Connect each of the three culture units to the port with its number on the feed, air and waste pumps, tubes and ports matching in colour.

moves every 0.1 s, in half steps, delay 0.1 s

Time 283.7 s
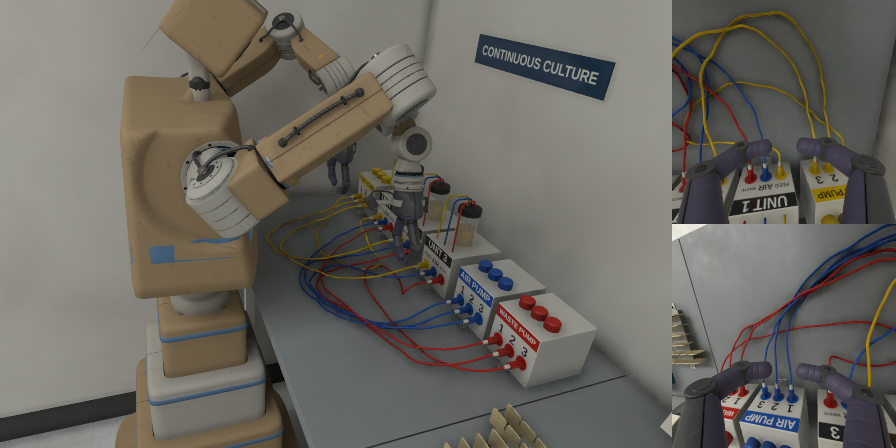C527 R543623459505596473483528595024t500480631i500520631e522532432 L508623548496599510466489593024t500521630i500480631e471532572

hold
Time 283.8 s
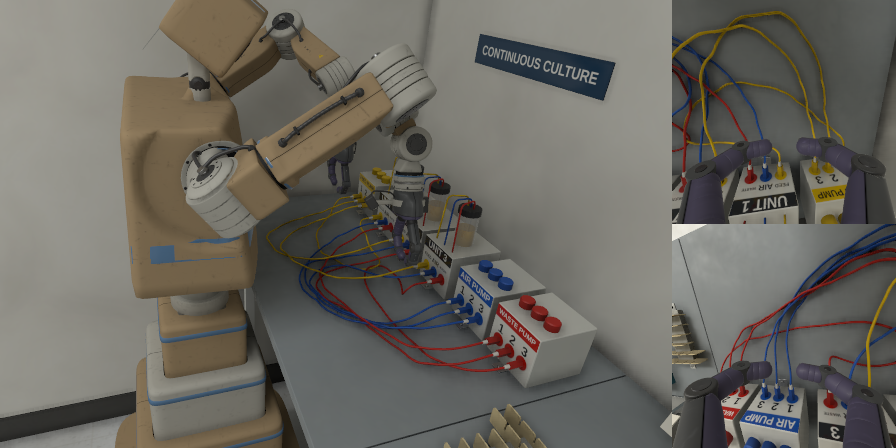C527 R543623459505596473483528595024t500480631i500520631e522532432 L508623548496599510466489593024t500521630i500480631e471532572

done
